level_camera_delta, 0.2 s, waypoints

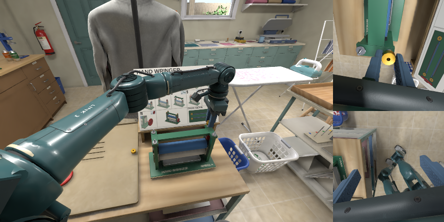R 391 223 90, 0 100 0, 42 0 -91, 110. L 181 368 421, -1 100 -1, -6 1 100, 24. Base. Head 21 36. Camera 579, 0 59 80, 100 0 0

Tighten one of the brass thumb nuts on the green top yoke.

R500500500 L500500501500555500476 B500500500
